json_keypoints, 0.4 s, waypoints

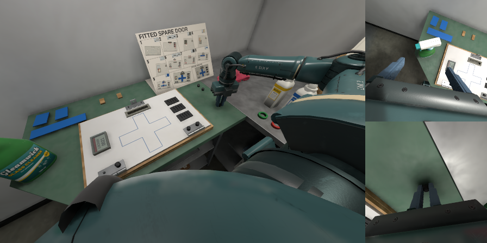R 405 -449 4, -1 0 -100, -32 -95 1, 15. L 396 302 309, 46 7 -88, 14 -99 -1, 105. Base. Head -31 49. Camera 96 -40 420, 56 -34 -76, -52 -86 0
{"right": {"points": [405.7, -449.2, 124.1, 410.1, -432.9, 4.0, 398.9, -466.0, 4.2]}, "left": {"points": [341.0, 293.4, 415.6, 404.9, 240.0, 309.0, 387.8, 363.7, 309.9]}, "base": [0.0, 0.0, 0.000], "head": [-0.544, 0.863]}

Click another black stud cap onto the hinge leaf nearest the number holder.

{"right": {"points": [400.8, -399.6, 167.7, 403.0, -390.2, 47.6, 397.2, -409.3, 47.7]}, "base": [0.1, -0.1, 0.000]}
